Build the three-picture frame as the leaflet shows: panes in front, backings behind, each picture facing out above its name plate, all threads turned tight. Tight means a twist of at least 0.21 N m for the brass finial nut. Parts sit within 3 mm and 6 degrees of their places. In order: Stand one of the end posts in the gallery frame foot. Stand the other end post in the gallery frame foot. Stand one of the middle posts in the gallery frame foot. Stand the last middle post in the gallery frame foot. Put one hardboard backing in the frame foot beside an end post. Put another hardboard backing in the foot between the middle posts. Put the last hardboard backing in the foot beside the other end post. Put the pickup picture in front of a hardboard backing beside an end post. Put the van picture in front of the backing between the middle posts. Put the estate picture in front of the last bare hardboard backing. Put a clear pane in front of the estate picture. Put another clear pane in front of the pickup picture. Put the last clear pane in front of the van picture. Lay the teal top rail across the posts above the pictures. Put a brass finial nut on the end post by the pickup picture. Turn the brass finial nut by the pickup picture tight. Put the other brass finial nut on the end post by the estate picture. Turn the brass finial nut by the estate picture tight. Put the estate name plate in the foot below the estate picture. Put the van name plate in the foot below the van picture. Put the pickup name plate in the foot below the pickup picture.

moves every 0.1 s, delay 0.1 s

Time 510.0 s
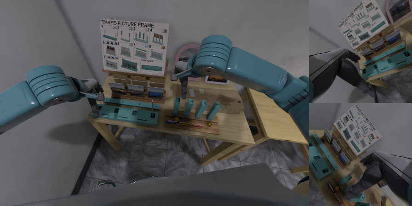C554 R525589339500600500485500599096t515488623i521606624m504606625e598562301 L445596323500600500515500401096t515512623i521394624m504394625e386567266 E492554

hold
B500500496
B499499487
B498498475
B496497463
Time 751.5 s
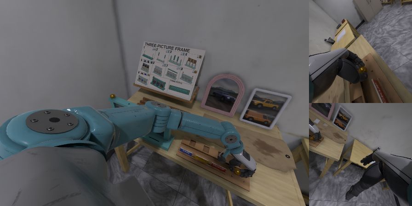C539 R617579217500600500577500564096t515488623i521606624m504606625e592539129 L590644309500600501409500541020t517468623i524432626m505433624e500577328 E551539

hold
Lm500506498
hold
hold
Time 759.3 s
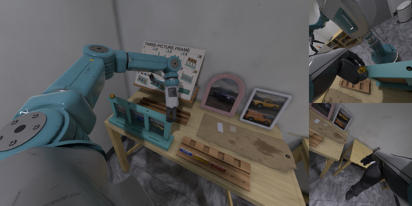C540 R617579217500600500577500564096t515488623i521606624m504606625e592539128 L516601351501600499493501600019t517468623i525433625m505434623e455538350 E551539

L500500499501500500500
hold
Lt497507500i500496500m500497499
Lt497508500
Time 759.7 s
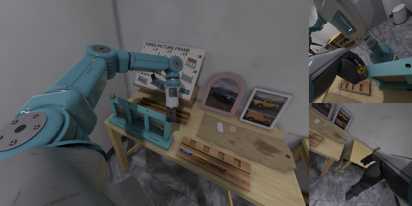C540 R617579217500600500577500564096t515488623i521606624m504606625e592539128 L516601351500600500495501600019t518468623i525433625m505434623e456538350 E551539

Lt497509500m501497499
Lt498509500i500496500m500496500
Lt499505501i498496500m500494502
Lt499502501m499496502
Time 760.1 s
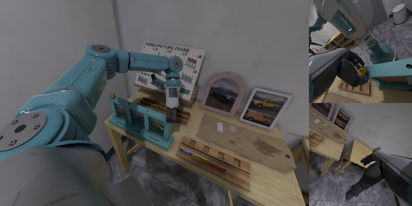C539 R617579217500600500577500564096t515488623i521606624m504606625e592539129 L516601351500600500495500600034t514478623i525428625m505430622e456538350 E551539

Lt499500501
Li498500501m499499502
hold
Li498500500
Li499500500
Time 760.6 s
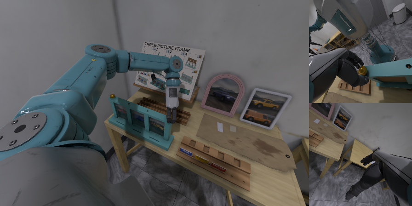C539 R617579217500600500577500564096t515488623i521606624m504606625e592539129 L516601351500600500495500600038t513480624i522426626m504426625e456538350 E551539

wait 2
L500500499500499500500t502497501i500504500m500504500
L500499497500496500500t502497500i500503500m500502500
L500499498500487500500t501499500m500502500
L499499499500476500500t501497500i500502500m500501500
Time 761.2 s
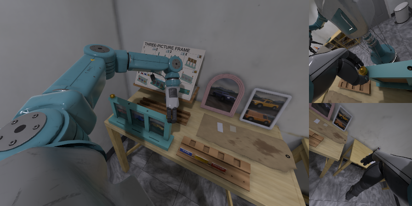C539 R617579217500600500577500564096t515488623i521606624m504606625e592539129 L517601350500600500491500600033t515477624i521429625m504428625e455537350 E551539

L499500500500461500500t500500501i500501500e466498495
L499500500500450500500t500499500
L499500500499444500500t500501500
L499500500499444499500
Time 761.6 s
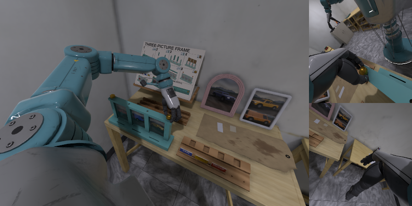C539 R617579217500600500577500564096t515488623i521606624m504606625e592539129 L516601351499600501437499577032t515476625i521430625m504429625e442537348 E551539

L500500500500448499500
L500500499500453500500
L500500499500456500500
L500500499500458499500
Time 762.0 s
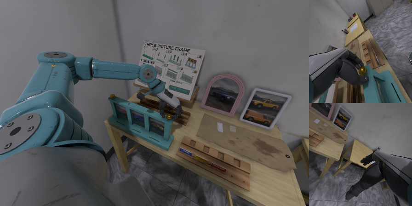C539 R617579217500600500577500564096t515488623i521606624m504606625e592539129 L516601351499600500401499515032t515477624i521430625m504429625e426540342 E551539

L500499499500459499500
L500500500500459500500
L501500501500457500500
L501500501500455499500
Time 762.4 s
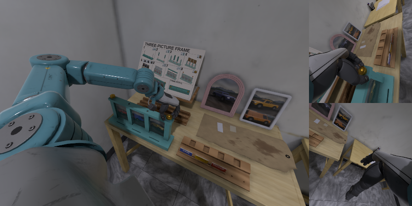C539 R617579217500600500577500564096t515488623i521606624m504606625e592539129 L516601350499600499409499458032t515477624i521430625m504429625e422541339 E551539

L501499501501450499500e531491516
L501499500501446500500
L501499501501443500500
L500501500500443501500e563492516
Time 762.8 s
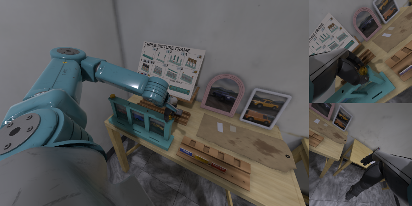C539 R617579217500600500577500564096t515488623i521606624m504606625e592539129 L516601350500600500461500408032t515477624i521430625m504429625e433538345 E551539

L500500500500443501500
L500500500500444501500e556496506
L500501499500449501500e547495502
L500500500500458501500e536491499
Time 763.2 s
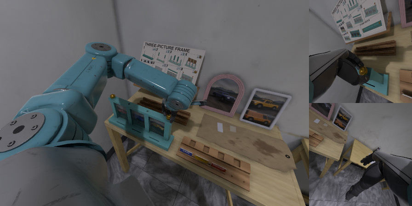C539 R617579217500600500577500564096t515488623i521606624m504606625e592539129 L516601350501600500539499408032t515477624i521430625m504429625e457536350 E551539

L500499500500475501500
L499499500500490501500
Le504497499
hold
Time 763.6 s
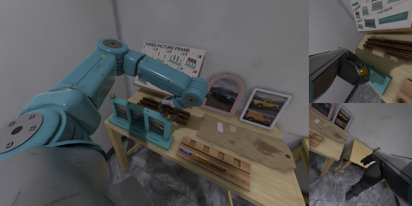C539 R617579217500600500577500564096t515488623i521606624m504606625e592539129 L516600350500600500565500424032t515477624i521430625m504429625e466534350 E551539

hold
R500500500
Lt500495500i500505500m500505500
L501501500500501500500
L501500500500502500500t500495500i500506500m500505500
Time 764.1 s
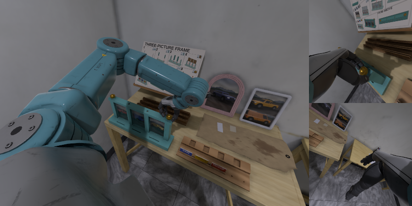C540 R617579217500600500577500564096t515488623i521606624m504606625e592539129 L516601350500600500565500424031t515476624i521431626m504430625e467533350 E551539

L501500500500503500500t500495500i500502500m500505500
L500500500500510500500t500497499i500503499m500501499
L500500500500522500500t501493498i499506498m500501499
L500500500500535500500t501492498i499507498
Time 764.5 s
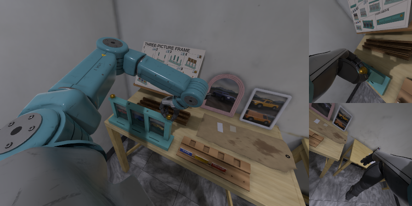C540 R617579217500600500577500564096t515488623i521606624m504606625e592539129 L517601350500600500560500420022t515472625i521434626m504436626e466533350 E551539

L499500500500547500500t500491497i499507498m500503499e460497499
L499500500500553500500
L500500500499555500500t499490497i500507498
L500500500499556500500
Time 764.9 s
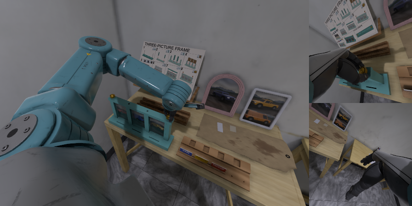C539 R617579217500600500577500564096t515488623i521606624m504606625e592539129 L516601350500600500502500400020t516471624i521435625m504436625e451532349 E551539

L499500500500557499500t499491498
L499500500500554499500
L499500500500549499500
L500500500499546499500
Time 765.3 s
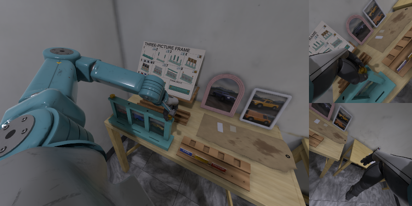C539 R617579217500600500577500564096t515488623i521606624m504606625e592539129 L516601350499600500430499429020t515471624i521435625m504436625e428538342 E551539

L500500501499543500500
L500500501499541500500
L500500501500540499500
L500500501500541499500
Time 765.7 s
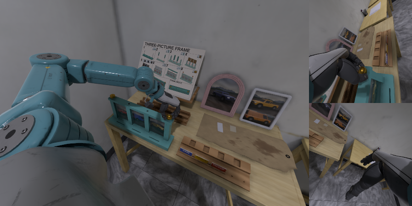C539 R617579217500600500577500564096t515488623i521606624m504606625e592539129 L516601350499600500401499484020t515471624i521435625m503436625e422540340 E551539

L500499501500543500500
L501500501500547500500
L501500500500552500500
L501499500500555500500
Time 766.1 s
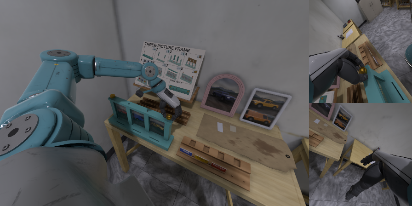C539 R617579217500600500577500564096t515488623i521606624m504606625e592539129 L516601350500600500410500544020t515471624i521435625m504436625e430539343 E551539

L501499500500557500500
L501499500500553500500e550495511
L501499500500546501500
L501499499500532501500
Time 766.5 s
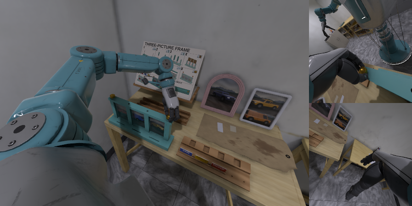C540 R617579217500600500577500564096t515488623i521606624m504606625e592539128 L516601350501600500467501594020t516471624i521435625m504436625e448538349 E551539

hold
L501499499501504501500
hold
hold
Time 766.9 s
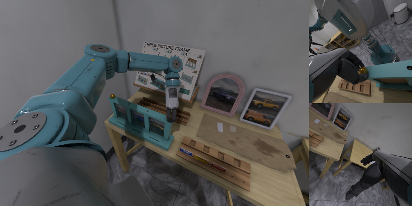C540 R617579217500600500577500564096t515488623i521606624m504606625e592539129 L516601350500600499494501600020t516472624i521435625m504437624e456537350 E551539

L501500499500499500500t498493498i500505499m501501500
L501500499500496500500t499498500i500501500m500501500
L501500499500487500500t500501500i500499500m500499500
L500500500500476501500t500501500i500498500m499498500
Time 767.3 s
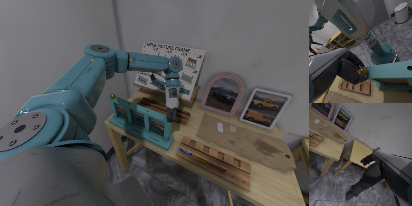C540 R617579217500600500577500564096t515488623i521606624m504606625e592539129 L517601350501600500492501600021t516472624i521435625m504437625e455537350 E551539

L500500500500462501500t500501500i500498500m500497500
L499500500501450501500t500502500i500497500m500497500e455500491
L499500500501444500500t500503500m500497500
L499500499500444499500m500497500
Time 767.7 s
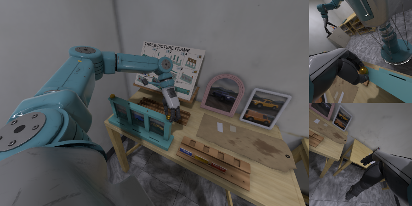C540 R617579217500600500577500564096t515488623i521606624m504606625e592539128 L517601351499600500445499583026t516475625i521433625m504434625e442538348 E551539

L499500500500448499500t500501500i500499500m500497500
L499500500500453500500i500499500
L500500500500456500500
L500499499500458499500
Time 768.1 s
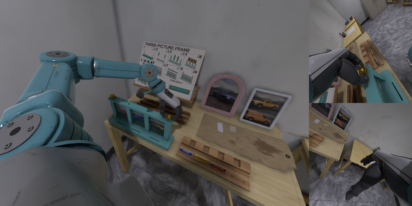C539 R617579217500600500577500564096t515488623i521606624m504606625e592539129 L516601351499600501403499523031t516477624i521431625m504431625e426540342 E551539

L500499499500459499500m500499501
L500500500500459499500t499500500
L501500500500457500500
L501500500500455500500
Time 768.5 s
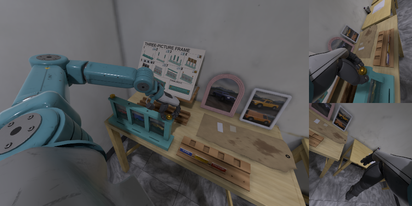C539 R617579217500600500577500564096t515488623i521606624m504606625e592539129 L516601350499600500407499464032t516477624i521430625m504430625e422541339 E551539

L501499501500450499500
L501500501500446499500e544492519
L501500501501443500500
L501500501501443501500e563489517
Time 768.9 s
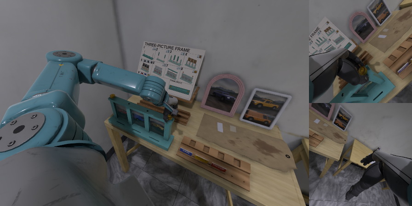C539 R617579217500600500577500564096t515488623i521606624m504606625e592539129 L516601350501600499452499412032t515477624i521430625m504429626e433539345 E551539

L500500500500443501500
L499499500500443501500e555496506
L499501499500449502500e547497502
L500500500500458502500e537489499
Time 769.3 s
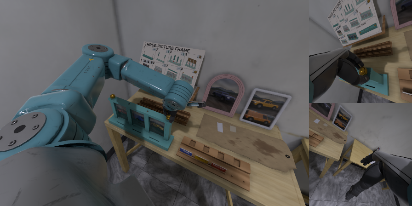C539 R617579217500600500577500564096t515488623i521606624m504606625e592539129 L517601351501600500531499405032t515477624i521430625m504429626e457537350 E551539

L500500500500475501500
hold
hold
L500500500
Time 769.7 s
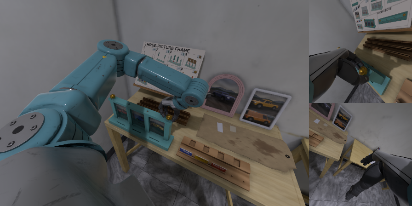C539 R617579217500600500577500564096t515488623i521606624m504606625e592539129 L516601351500600500565500424032t515477624i521430625m504429626e466535350 E551539

hold
Lt500494500i500505500m501506500
hold
L500500500500502500500i500505500m500506500
L500500500500503500500t500499500i500501500m500501500
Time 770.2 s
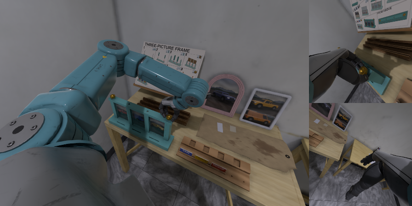C539 R617579217500600500577500564096t515488623i521606624m504606625e592539129 L517601350500600500565500424024t515473625i522433625m504434626e467535350 E551539

L500500500500510500500t501495499i499503499m500501499
L500500500500522500500t501491497i499505498m500502498
L500500500500535500500e476496500
L500500500500546500500t500493498i500506499
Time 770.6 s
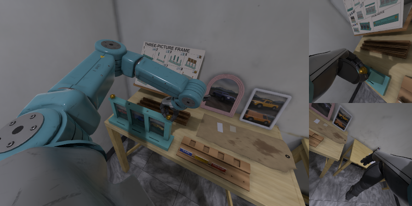C539 R617579217500600500577500564096t515488623i521606624m504606625e592539129 L517601351500600500552500414021t516471624i521434625m504435625e463534350 E551539

L500500500499553500500m500502500
L499499500499556500500t499492498i500506499
L499500500500556500500t499490498i500507499m500503500e438509486
L500500500500556499500i500507498
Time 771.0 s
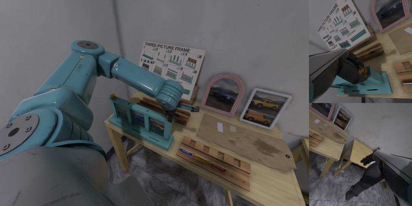C539 R617579217500600500577500564096t515488623i521606624m504606625e592539129 L517601350500600499482499402021t516471624i521435625m504436625e444535348 E551539

L500500500500554499500
L499500501500550500500
L500500501499546500500
L500500501499543500500
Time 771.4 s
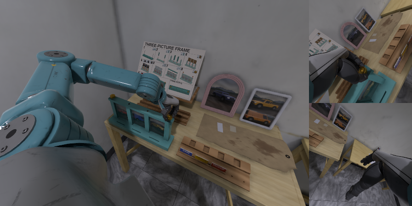C539 R617579217500600500577500564096t515488623i521606624m504606625e592539129 L517601350499600501418499442020t515471624i522435625m504436625e425540341 E551539

L500500501499541499500
L500500501499540499500
L500500501499540500500
L500500501499541500500
